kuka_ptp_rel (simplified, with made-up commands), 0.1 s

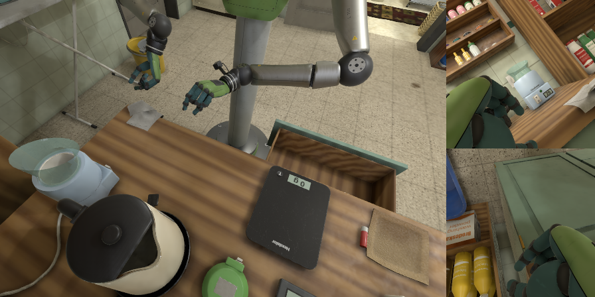R joints 21 64 -55 131 12 -77 -56, 433 -331 882, 71 -62 -33, 7 53 -85, 4, tips 15 33 125, 16 61 125, 6 43 74, -10 40 66, -21 39 59. L joints 50 27 -101 107 -50 -60 105, 494 -73 902, 68 -39 -62, -53 31 -78, 23, tips 15 -20 124, 15 -73 126, 6 -43 75, -10 -41 66, -21 -40 59. Camera 912 172 1388, -53 -16 -83, -33 94 2

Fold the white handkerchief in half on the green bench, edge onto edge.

R: PTP_REL {A1 1.69, A2 -1.40, A3 -1.57, A4 0.16, A5 0.49, A6 -0.93, A7 -5.33}
R: GRIP(4.7)
L: GRIP(22.9)
